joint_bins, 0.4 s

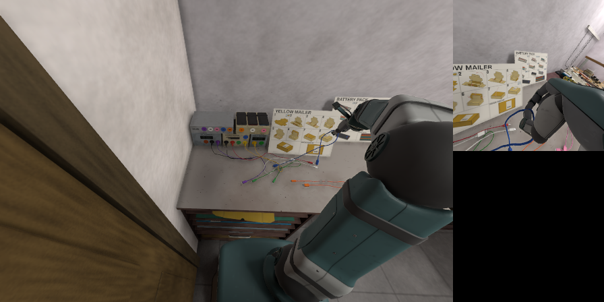R joints 33 9 105 25 31, 554 -286 316, 29 18 -94, 54 -84 0, 0, tips 18 38 106, 19 50 108, 7 45 63. Torso joints 625. Base. Camera 19 176 757, 68 3 -74, 4 -100 0

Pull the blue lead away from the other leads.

113 108 118 158 127 0 128 128 128 128 128 128 128 128 128 128 128 128 128
